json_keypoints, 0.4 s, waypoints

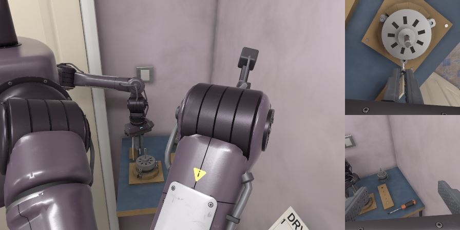R 427 -246 504, 70 63 -33, 66 -75 -3, 110. L 480 287 113, 0 1 -100, -100 -4 0, 8. Base. Camera 48 -554 707, 54 73 -42, 81 -59 1
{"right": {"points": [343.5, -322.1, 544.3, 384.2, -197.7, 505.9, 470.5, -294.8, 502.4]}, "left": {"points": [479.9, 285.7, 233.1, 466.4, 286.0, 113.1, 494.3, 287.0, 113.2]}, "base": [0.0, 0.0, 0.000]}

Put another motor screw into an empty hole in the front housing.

{"right": {"points": [343.3, -322.2, 544.2, 384.1, -197.7, 505.9, 470.4, -294.9, 502.5]}, "left": {"points": [477.7, 284.8, 221.7, 465.7, 285.2, 101.6, 490.9, 286.1, 101.7]}, "base": [0.1, 0.0, 0.000]}
